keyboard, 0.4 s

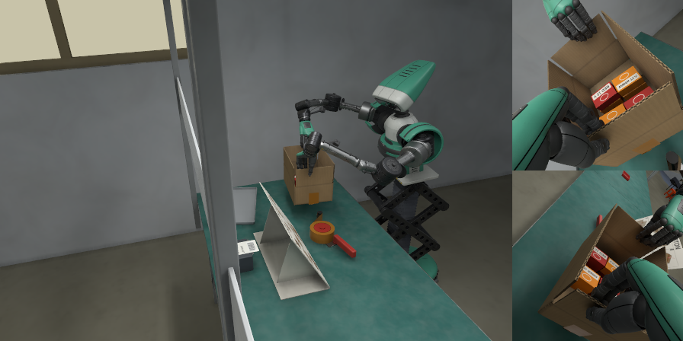R 245 758 1747, 0 100 0, 13 0 -99, 0, tips 15 39 125, 21 52 125, 5 53 125, -13 53 122, -27 52 109. L 206 762 1478, -1 100 1, 14 1 -99, 0, tips 15 -37 124, 22 -50 126, 5 -51 125, -13 -50 122, -27 -50 109. Base. Camera 1021, -2 45 89, 100 5 0

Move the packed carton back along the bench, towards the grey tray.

B -2 0 -3.9
